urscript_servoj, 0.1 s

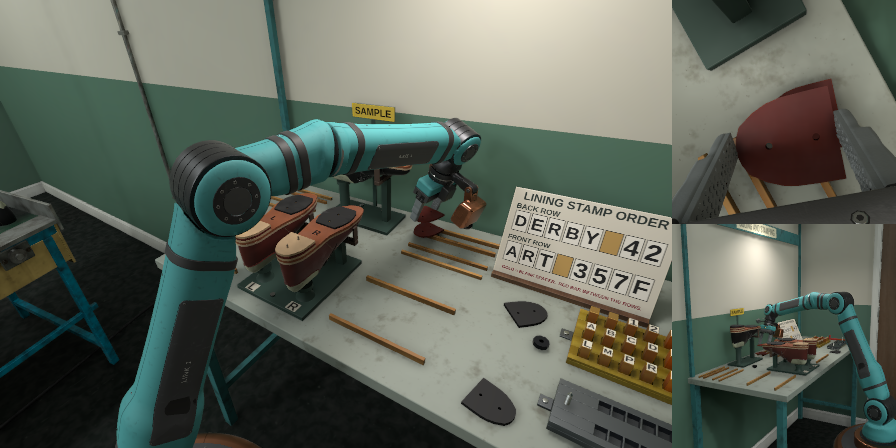R joints 32 22 81 21 78 85, 788 -363 85, 18 29 -94, 85 -52 0, 72. Camera -123 -499 611, 78 34 -52, 36 -93 -7
servoj([0.5578, 0.3766, 1.4161, 0.3600, 1.3606, 1.4823])
rq_move(89)

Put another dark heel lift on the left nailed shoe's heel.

servoj([0.5469, 0.2810, 1.4649, 0.3567, 1.4112, 1.4851])
rq_move(114)
